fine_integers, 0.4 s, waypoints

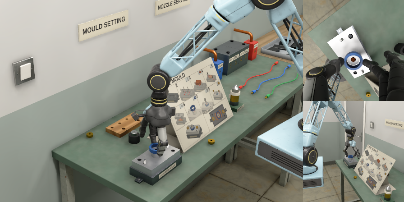R 468 441 109, 1 1 -100, 91 -41 0, 52, tips 0 -39 176, 30 95 176, 0 36 178, -30 95 176. Base. Camera -574 1440 1023, 66 -61 -45, -67 -74 2
46825,44101,10931,-26400,-16985,-137,5151,0,-3870,17585,3034,9537,17576,0,3610,17794,-3034,9488,17641,0,0,0

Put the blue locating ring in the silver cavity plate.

46782,44139,9939,-26353,-16955,-171,3660,0,-2817,17387,3034,9497,17594,0,2034,17490,-3034,9489,17564,9,1,-1
